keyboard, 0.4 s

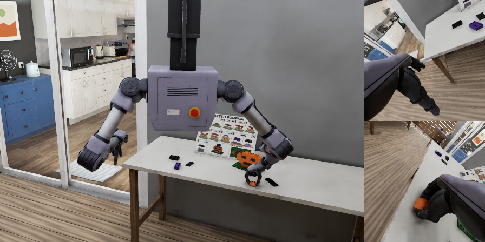R 434 911 1743, 0 100 0, -88 0 48, 28, tips 15 24 125, 22 67 126, 5 68 126, -11 40 66, -27 37 59. L -349 781 1746, 0 100 0, 2 0 -100, 96, tips 15 12 123, 26 -105 124, 5 -106 125, -16 -106 122, -40 -102 103. Base. Camera 929, 1 30 95, 100 -2 0

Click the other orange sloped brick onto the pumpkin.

R> x17 thumb 3 23 -11 index -2 -14 -5 middle 0 -13 -5 ring 0 0 -5 little 0 0 -3
